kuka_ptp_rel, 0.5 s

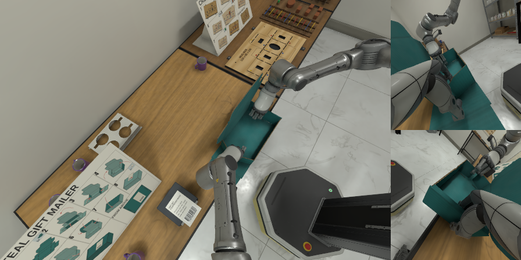R joints 37 42 -53 106 69 -65 -37, 556 -127 751, 7 -12 -99, -3 99 -12, 6, tips 17 40 132, 25 62 135, 6 62 135, -11 63 129. L joints 53 55 -75 98 122 -42 -65, 525 141 763, -14 -23 -96, 2 97 -23, 29, tips 15 -19 122, 16 -82 123, 7 -47 81, -11 -43 72. Torso joints 720. Base. Camera 528 393 1548, 27 -31 -91, -81 -58 -4

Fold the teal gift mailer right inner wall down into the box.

R: GRIP(0.4)
R: SET_middle({middle_x 0.4, middle_y 0.1, middle_z 1.1})
L: GRIP(29.0)
L: SET_middle({middle_x -0.1, middle_y 0.2, middle_z -0.9})
L: SET_ring({ring_x 0.2, ring_y -0.5, ring_z -1.6})
